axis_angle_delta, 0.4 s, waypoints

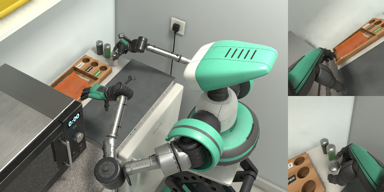R 677 -329 922, 51 31 -80, 52 -86 0, 33, tips 15 14 125, 15 80 126, 6 44 74, -10 40 66, -21 39 60. L 530 72 1006, 24 -2 -97, -97 7 -24, 92, tips 15 7 125, 21 -100 125, 4 -100 125, -13 -101 122, -27 -99 105. Base. Camera -111 995 2211, 29 -63 -72, -89 -46 5

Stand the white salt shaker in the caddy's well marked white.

right position: 0.1 0.0 -0.6; gripper: 2.3; thumb: 0.0 0.6 0.0; index: 0.0 -0.9 0.0; middle: 0.0 0.0 0.0; ring: 0.0 0.0 0.0; little: 0.0 0.0 0.0
left position: 0.0 0.0 0.0; gripper: 9.2; thumb: 0.0 -0.1 0.0; index: 0.0 0.0 0.0; middle: 0.0 0.0 0.0; ring: 0.0 0.0 0.0; little: 0.0 -0.1 -0.1
base: 0.0 0.0 0.0
